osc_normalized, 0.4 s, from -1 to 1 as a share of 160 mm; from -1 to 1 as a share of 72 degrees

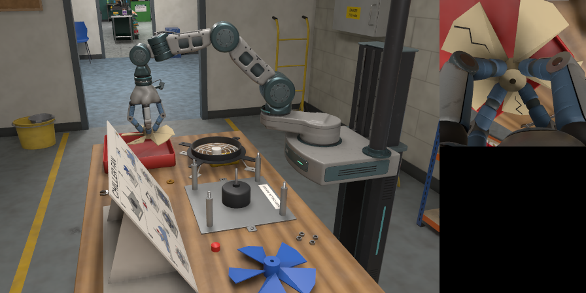R 649 -189 127, -1 1 -100, 0 100 1, 29, tips 0 -24 156, 24 0 157, 0 24 157, -24 0 157. Base. Camera 723 1159 597, -23 -90 -38, -97 25 -1

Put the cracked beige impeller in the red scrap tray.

[0.145, -0.245, -0.102, 0.000, 0.000, 0.000, 0.83, 0.000, 0.000, 0.000, 0.000, 0.000, 0.000, 0.000, 0.000, 0.000, 0.000, 0.000, 0.000, 0.000, 0.000, 0.000]
